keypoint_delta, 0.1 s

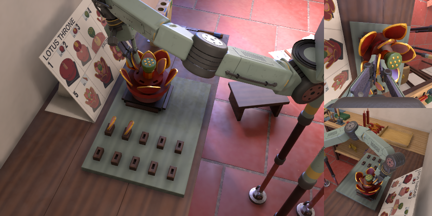R -55 790 881, 34 93 -10, 90 -36 -25, 7. Base. Camera 971, 4 76 64, 100 -5 0

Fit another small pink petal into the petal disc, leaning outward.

R501506499505497499493503502 B500500500
